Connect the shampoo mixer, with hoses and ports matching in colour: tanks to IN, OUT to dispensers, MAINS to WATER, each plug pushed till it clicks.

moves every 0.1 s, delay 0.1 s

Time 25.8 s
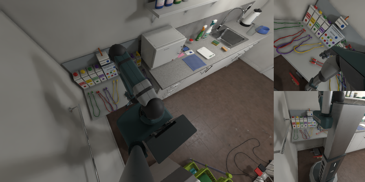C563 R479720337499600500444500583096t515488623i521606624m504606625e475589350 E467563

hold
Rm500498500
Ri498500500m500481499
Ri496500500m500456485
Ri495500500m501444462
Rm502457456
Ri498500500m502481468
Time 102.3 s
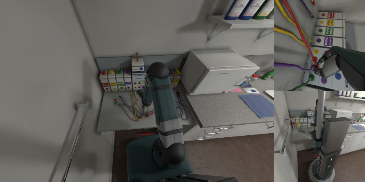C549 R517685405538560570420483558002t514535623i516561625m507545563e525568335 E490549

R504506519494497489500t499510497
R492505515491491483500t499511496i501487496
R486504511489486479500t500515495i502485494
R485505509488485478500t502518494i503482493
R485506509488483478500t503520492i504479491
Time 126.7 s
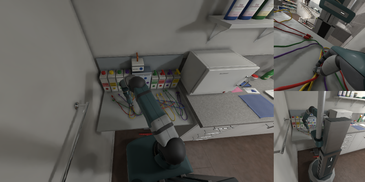C549 R490700376524597507516503401000t516536625i516556626m506544574e501593340 E490549

R503491501t496499499
R506480501500501500500
R509471501500502500500i500498499
R511466501500502500500i500497499
R510468501500502500500t502501500
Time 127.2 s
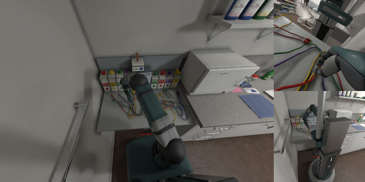C549 R493691376524597506514503401001t512535624i515560626m506544574e503587338 E490549

R506479500i500498500
Ri500499500
hold
hold
hold
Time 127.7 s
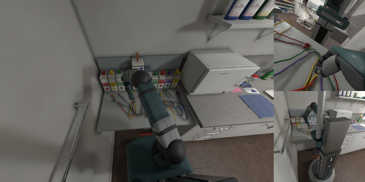C549 R495684376524597506512503401000t514536624i516558626m506544574e506581336 E490549

R499494504503502500500t501494500i500506500
R498489509507505499500t501491500i499509500
R498488513514511499500
R497491515521516499500
R496493516524519501500
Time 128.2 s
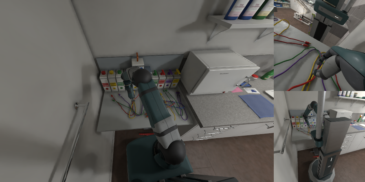C549 R494681380526595517502517401011t515528624i515565626m506544574e507577335 E490549

R496494516524520502500
R497496516524522504500
R498497515523522505500
R498497515522522507500
R497497515522522508500
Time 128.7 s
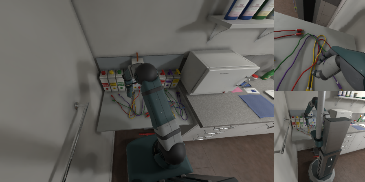C549 R492678390533584544465554423012t515527624i515566626m506544574e511565328 E490549

R497498516521523510500
R496499516520523511500
R496499516519522513500
R496499515519522514500
R497499515518521516500
